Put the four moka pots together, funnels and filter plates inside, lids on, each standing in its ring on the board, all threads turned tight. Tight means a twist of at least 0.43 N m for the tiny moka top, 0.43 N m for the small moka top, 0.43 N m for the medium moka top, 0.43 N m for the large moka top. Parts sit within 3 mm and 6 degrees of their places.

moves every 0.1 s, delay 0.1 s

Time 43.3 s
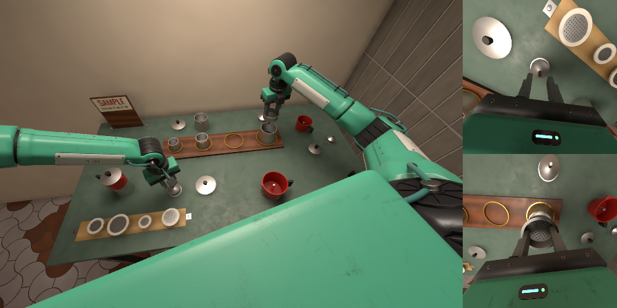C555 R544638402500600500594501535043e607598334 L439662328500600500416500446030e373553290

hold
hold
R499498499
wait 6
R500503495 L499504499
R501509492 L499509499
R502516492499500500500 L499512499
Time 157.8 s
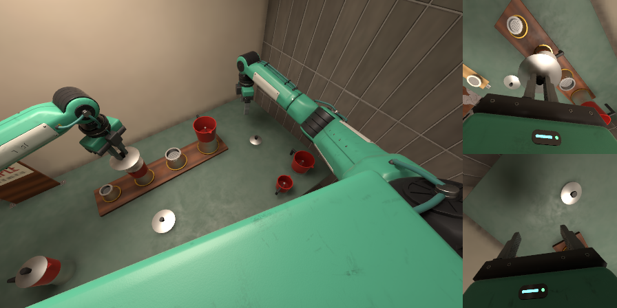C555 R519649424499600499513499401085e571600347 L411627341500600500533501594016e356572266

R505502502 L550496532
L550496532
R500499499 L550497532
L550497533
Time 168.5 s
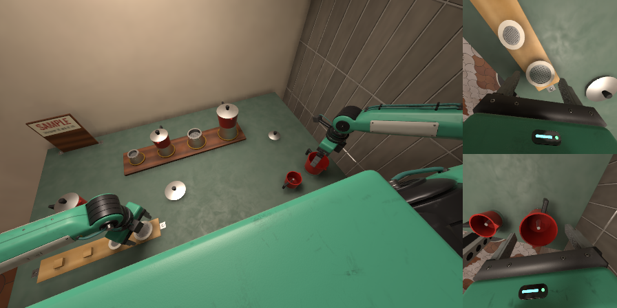C555 R595657357500600500570500571104e648552299 L419670286500600500534500594083e347588234

hold
hold
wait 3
R500503497 L499504499
R499507495 L499509499
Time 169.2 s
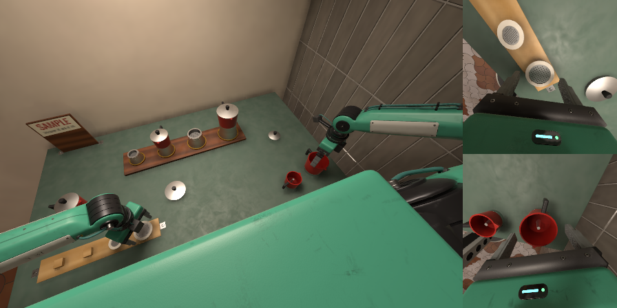C555 R595658357500600500570500571104e648553300 L418671287500600500533500594083e347588234

R499511496 L499510498
R499514497 L499509498
R499512498 L499505499
R500508499
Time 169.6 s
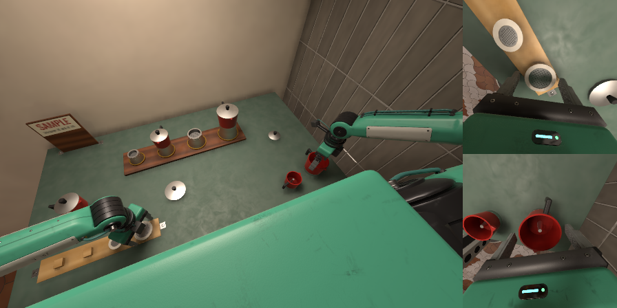C555 R595663356500600500570500571104e648557300 L418675286500600500534500594083e348590234

R500504499
hold
R500499498
hold
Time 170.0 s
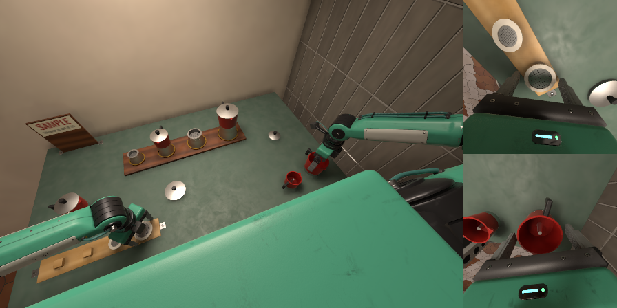C555 R595665356500600500570500571104e648558300 L418675286500600500534500594083e348590234

R500499499500499500473 L500500499500500500472
hold
hold
hold
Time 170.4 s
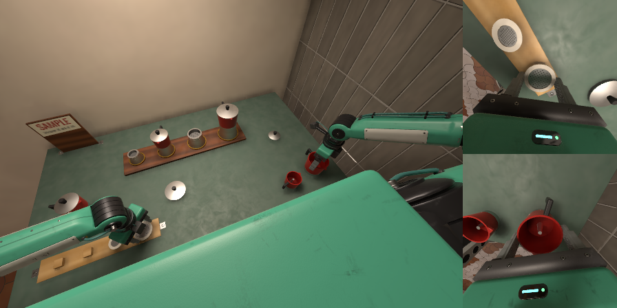C555 R595665356500600500570500572087e648558300 L418675286500600500534500594064e348590234

L500498499
L500495499
L500490501
L503485509
L508481518
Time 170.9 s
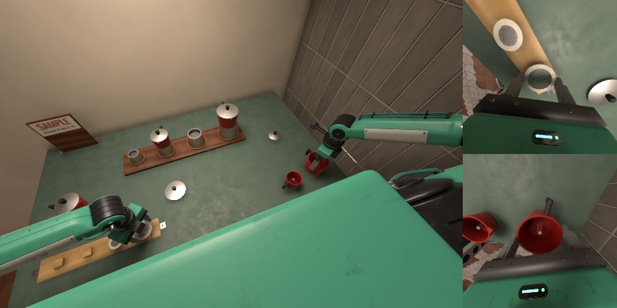C555 R595665356500600500570500572087e648558300 L419672287500600500534500594064e348589235

L514481532e508498534
L518484543
L521486550
L523487553
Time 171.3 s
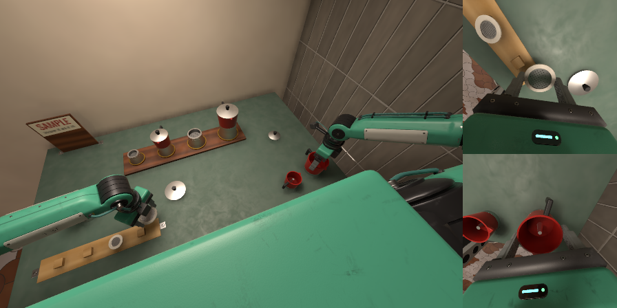C555 R595665356500600500570500572087e648558300 L425665303500600500534500594064e354590252

L523487553
L523487554
L523487554e529496545
L522487553
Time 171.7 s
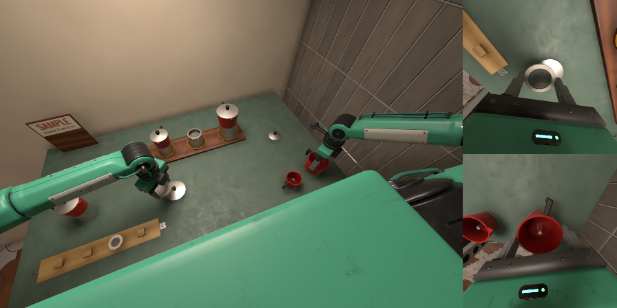C555 R595665356500600500570500572087e648557300 L436659328500600499533501594064e366590273

L522487553
L523488553
L522488554
L522490553
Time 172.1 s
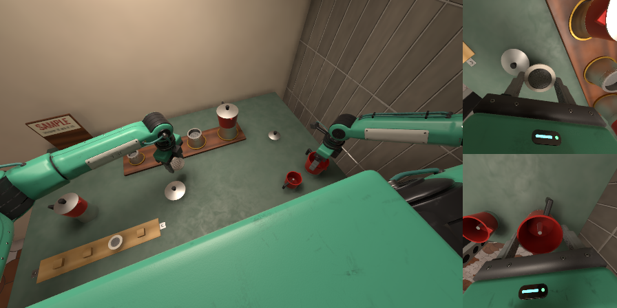C555 R595665356500600500570500572087e648557300 L446654352500600499534501594064e382587290

L522492553
L522494552
L520495548
L516496542
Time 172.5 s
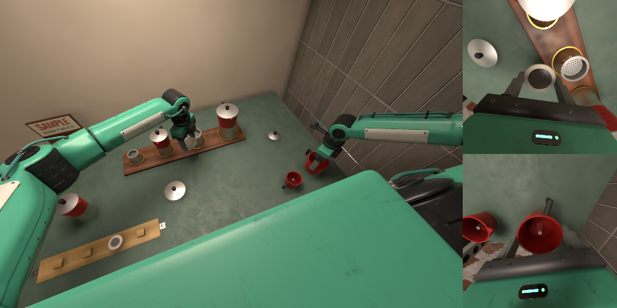C555 R595665355500600500570500572087e648557300 L456651376500600499534501594064e403584303

L511497530
L507498519
L503498510
hold
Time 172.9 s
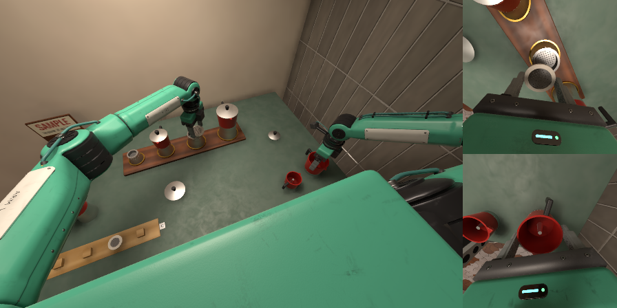C555 R594665355500600500570500572087e648557300 L460650389500600500533500594064e416582308

hold
hold
hold
hold
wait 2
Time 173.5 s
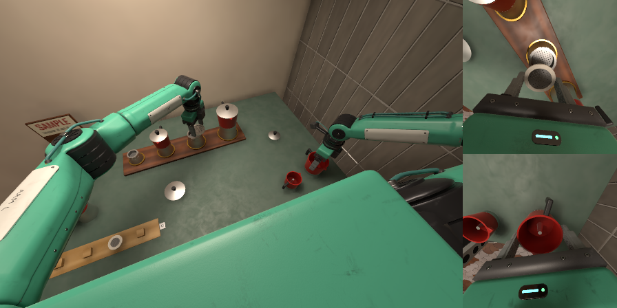C555 R595665355500600500570500572087e648557300 L460650389500600500533500594064e416582308

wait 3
L495502500500500499500
L491507501
L488512503
L486514504
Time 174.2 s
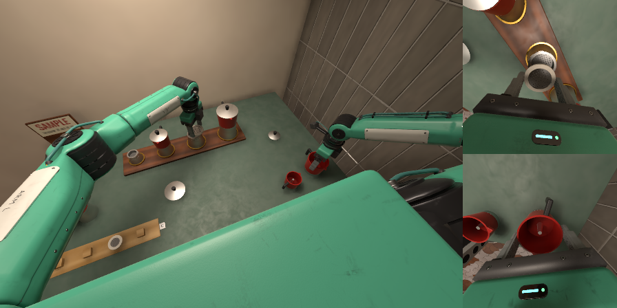C555 R595665355500600500570500572087e648557300 L457654391500600500534500594064e416583308

L490513503
L495510500
L498507499
L499504499
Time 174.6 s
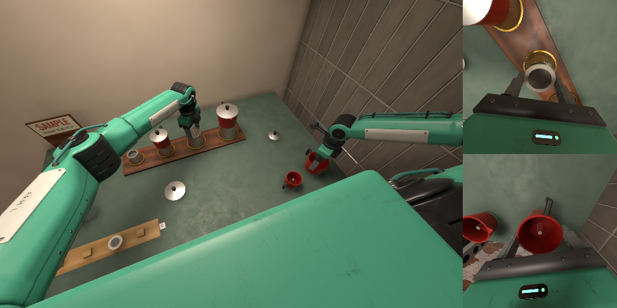C555 R595665355500600500570500572087e648557300 L455659392500600500534500594064e417585307

hold
L499501498
hold
hold
L499501499
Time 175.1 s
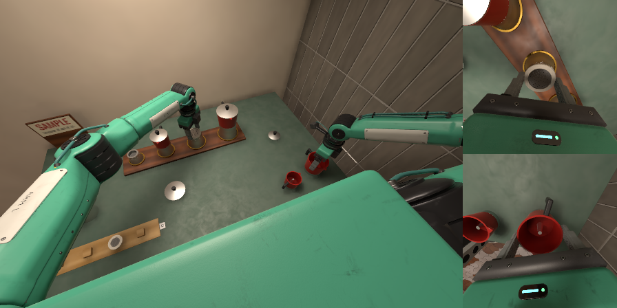C555 R595665355500600500570500572087e648557300 L454659392500600500534500594064e418585308

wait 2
L500501499
hold
L501501498
L501501497
hold
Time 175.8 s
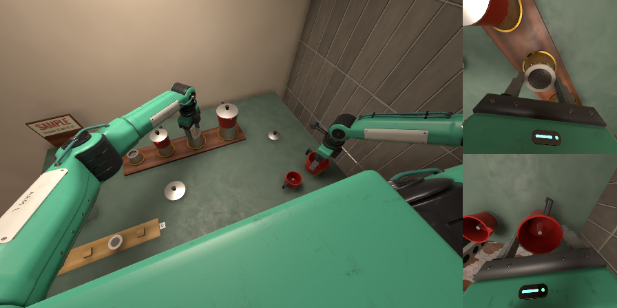C555 R595665356500600500570500571087e648557300 L455659392500600500533500594064e418585308

L499501497
hold
L498501498
hold
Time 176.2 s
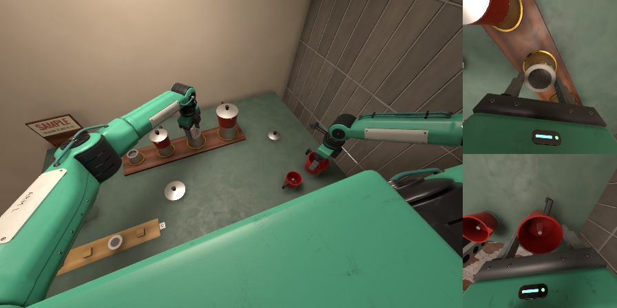C555 R594665356500600500570500572087e648557300 L455659392500600500534500594064e417586308

L498501499
L499501499
hold
hold
L499499499
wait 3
R499494498 L500499498500500500514
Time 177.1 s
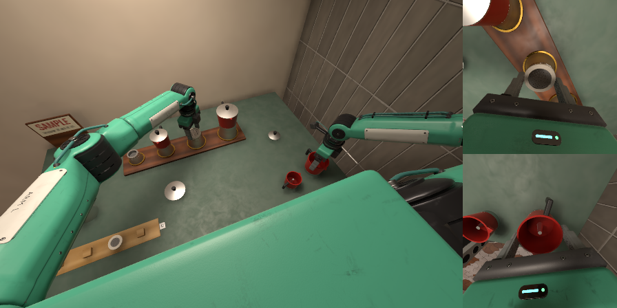C555 R595665355500600500570500572087e648557300 L454659392500600500534500594064e417585308

R499488498
R497479500500498500500
R492472500500495500500
R481468503501488500500
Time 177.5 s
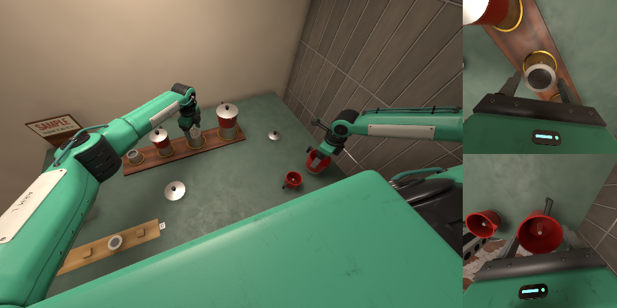C555 R593657355500600500567501574087e648552299 L455659392500600500534500594078e417585307

R471467506500480499500
R460469509500472499500 L499497499
R452472511500467500500 L499495499
R448473511501465501500 L499490498
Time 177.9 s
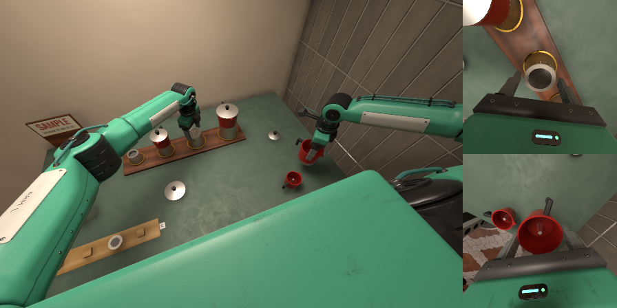C555 R576644360501600499532501595087e645565303 L454658392500600500534500594078e417585308

R446474511501463501500 L498484496
R446475512501463500500 L494480488
R446476512501463500500 L489479478
R445476511501463500500 L483479467
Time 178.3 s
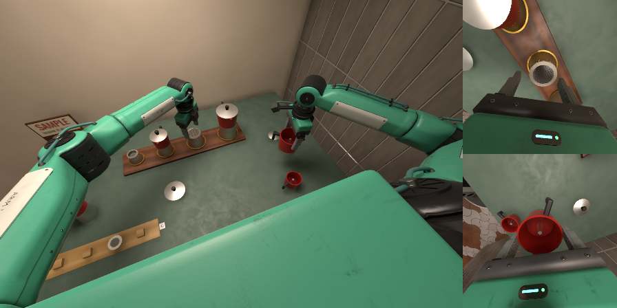C555 R552633366500600500476500597087e631587317 L452651387500600500533500594078e407582305

R445476511500463500500e452519542 L478479456499500500485
R445475511500463500500e455498544 L475480450
R445475511501463500500e458483543 L474481447
R446476511501462500500e457478540 L473486446
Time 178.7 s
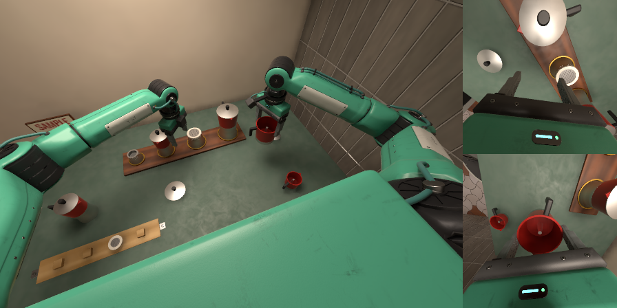C555 R528623371501600500427501568087e611588336 L442642367500600500533500594078e384581294

R446477511501462501500e454475537 L473493445
R445480512501462501500e452480532 L473501445
R444484512500462500500e449482528 L473508446
R443490512500461500500e447482524 L473515446
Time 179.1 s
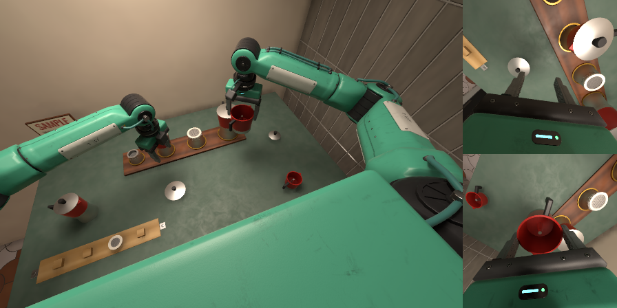C555 R504615377501600500401501515087e590578351 L431642343500600500533500594063e366581277

R443496512500461501500e445487519 L473519446500500500500
R445506511501463501500e447496513 L473519447
R449514510501465501500 L474519447
R456523509500469501500 L475519447
